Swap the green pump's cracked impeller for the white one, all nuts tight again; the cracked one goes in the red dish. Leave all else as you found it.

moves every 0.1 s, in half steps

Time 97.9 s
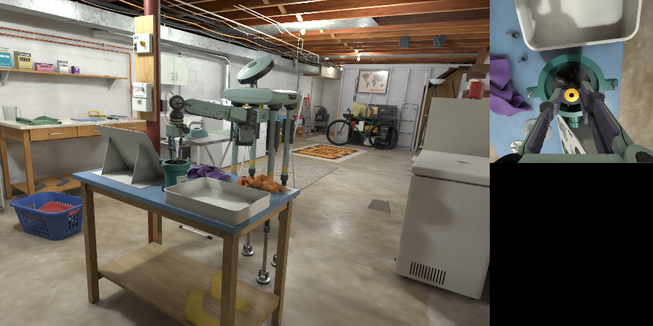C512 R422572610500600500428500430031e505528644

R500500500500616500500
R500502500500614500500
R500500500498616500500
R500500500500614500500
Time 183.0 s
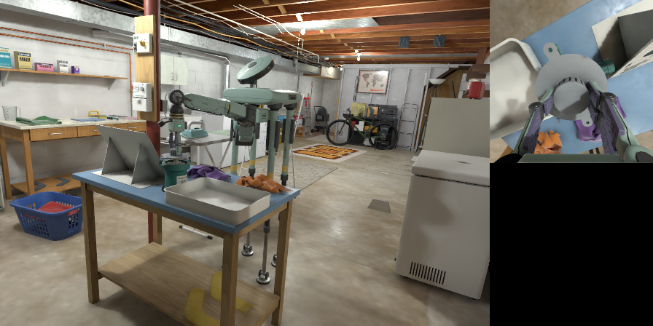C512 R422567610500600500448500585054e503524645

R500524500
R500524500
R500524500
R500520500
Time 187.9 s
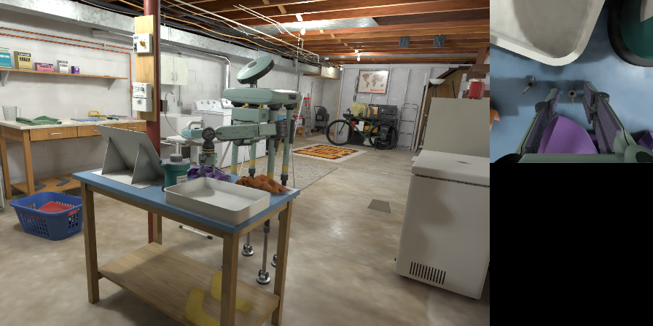C512 R457608632500600500402500521041e545540652

R500502500
hold
R500502500
hold
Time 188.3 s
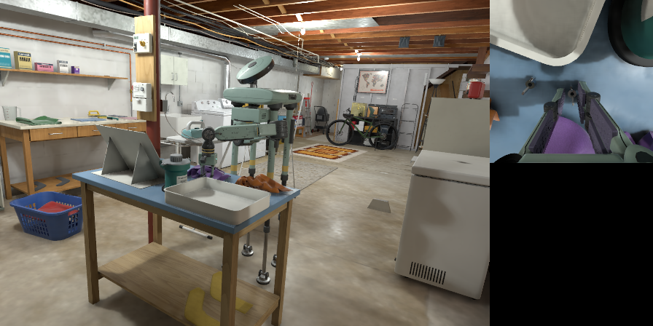C512 R457609632500600500402500521017e545540651

hold
hold
hold
hold
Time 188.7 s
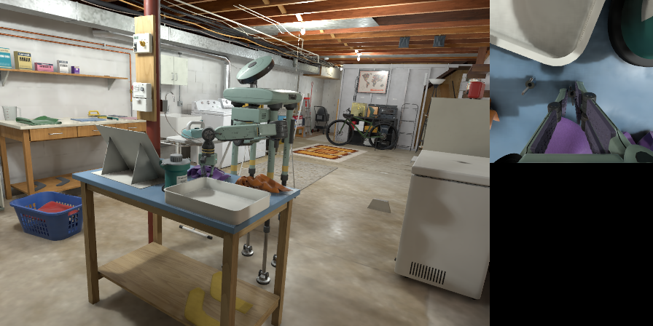C512 R457609632500600500402500521012e545540651

hold
hold
hold
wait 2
R500488500
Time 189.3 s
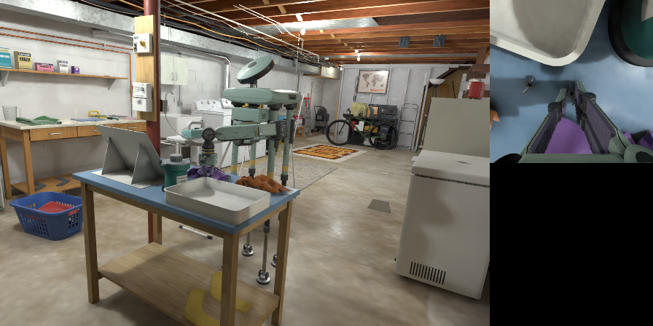C512 R457609632500600500402500521012e545540651

R500476500500502500500
R500456500500510500500
R498440500500518500500
R492420497500526500500
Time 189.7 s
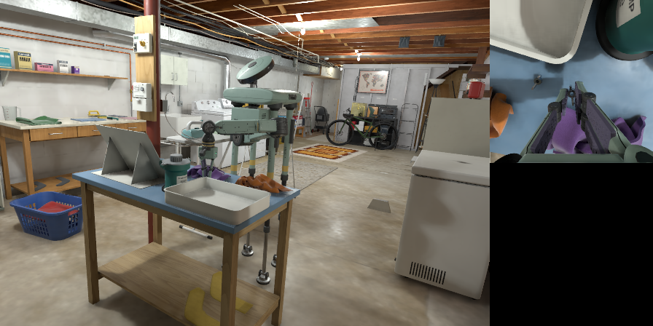C512 R457599632500600500404500529012e545537653

R486404497500534500500
R476396496500538500500
R466396493500540498500
R451408488500538498500
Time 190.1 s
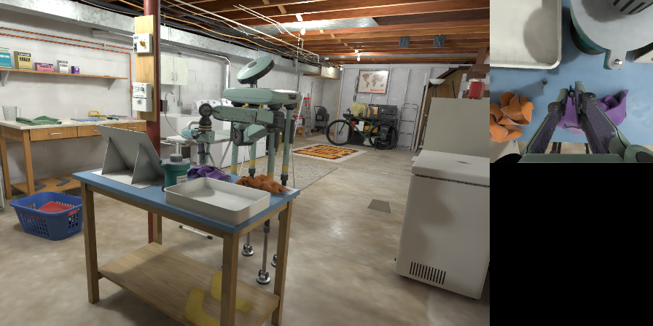C512 R453580631500600500414500551012e540530652

R433418484500538500500
R423434483500538500500
R425454483500536500500
R441478487500530500500
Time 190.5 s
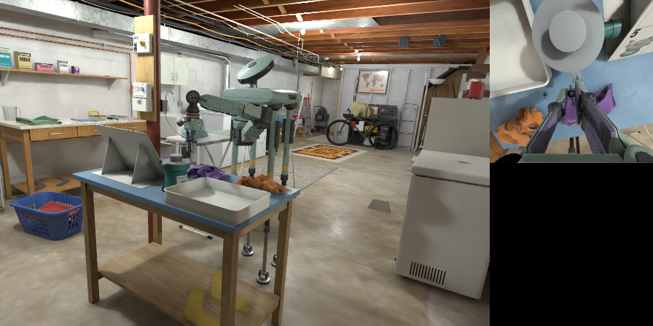C512 R437565627500600501433500574012e524525648

R461498491498522500500
R482506494498512502500
hold
hold
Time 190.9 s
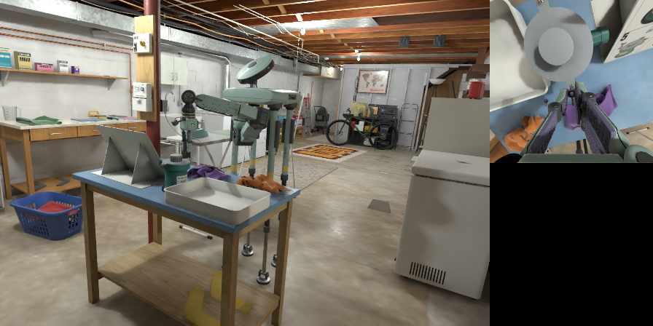C512 R433566626500600500438500579012e519526646

hold
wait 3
R500510500
R500522500
R500530500
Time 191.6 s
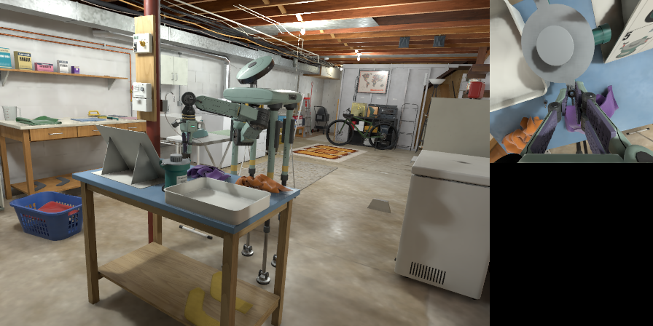C512 R433568626500600500438500579012e519527646

R500528500
R500522500
R500518500500508500500
R500510500500548500500
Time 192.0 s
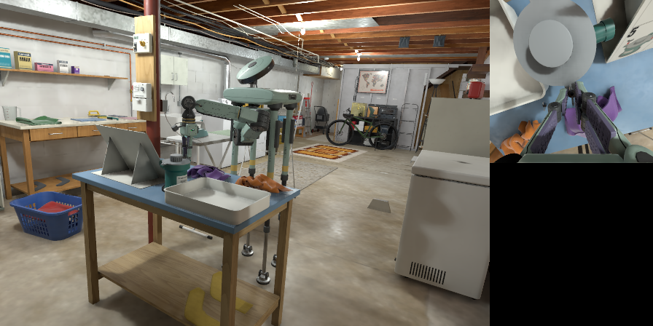C512 R433573626500600500442500582012e520529645

R500506498500594500500
R498504498500618500500
R498504498500622500500e495516494
R498504500500624500500
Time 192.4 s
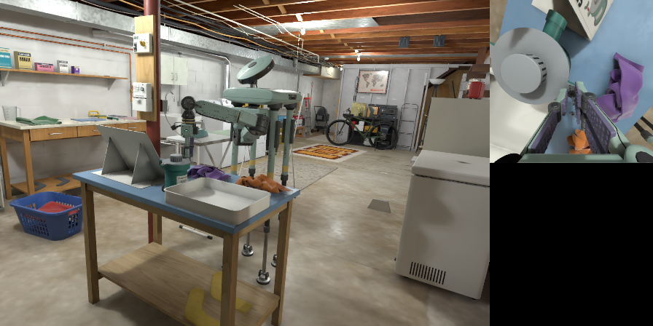C512 R433573626500600500520500598012e519534643

R500504500500622500500e496510496
R500502500500624500500e500498500
R500502500500624500500
R500502500500626500500e498494502
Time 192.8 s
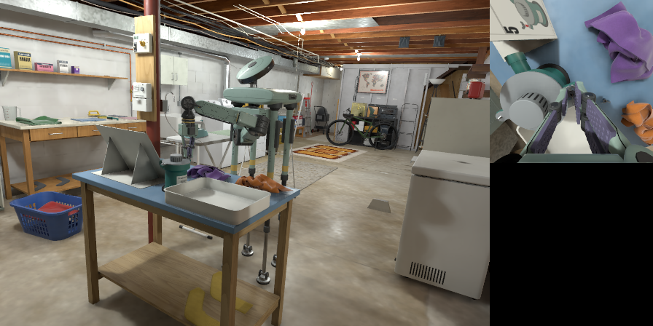C512 R433573626500600500588500547012e519535643

R500502500500624500500
R500500500498622500500e500496502
R500500500498614500500e500492502
R500500500500574500500
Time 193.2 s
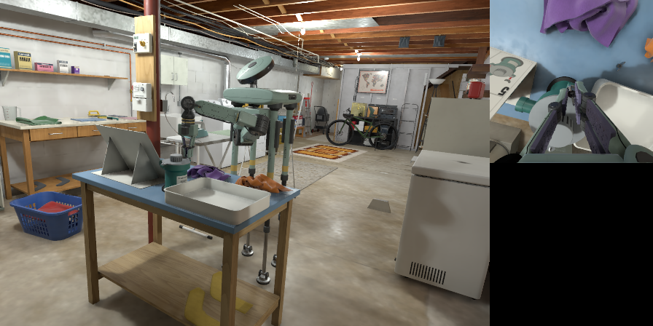C512 R433573626500600500597500475012e519535643

R500500500500530500500
hold
hold
R500500500500500500529
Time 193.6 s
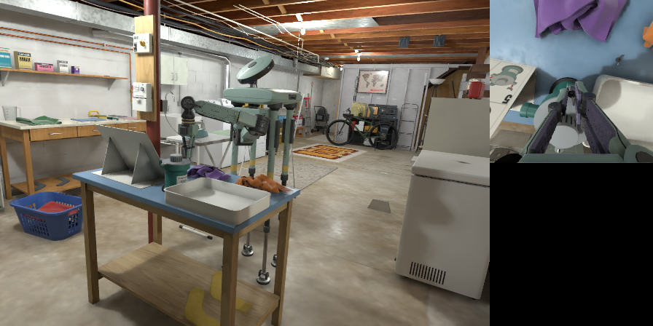C512 R433573626500600500593500462012e519535643

hold
hold
hold
hold
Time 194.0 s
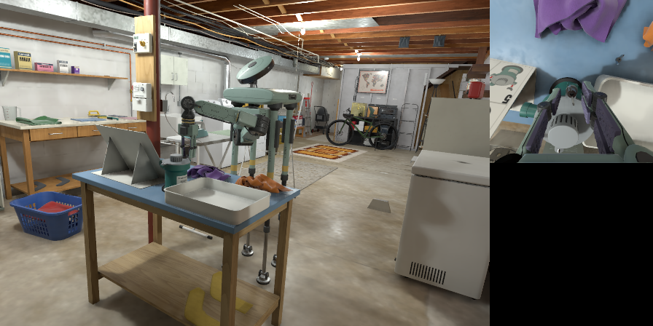C512 R433573626500600500593500462041e519535643

hold
R504500502500496500500
R521498516500484500500
R540496528500472500500
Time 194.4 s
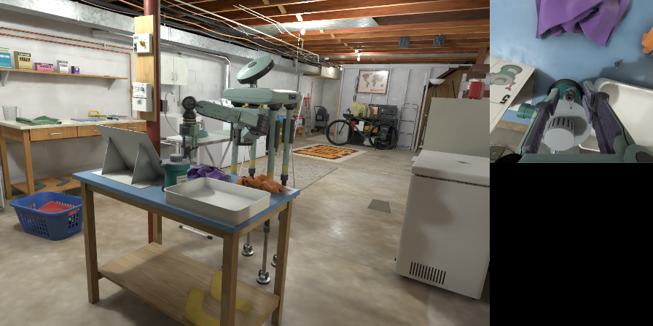C512 R435573628500600500595500469041e521534643

R548496524500464500500
R545498510500462500500
R535500489500462498500
R527500470500462498500
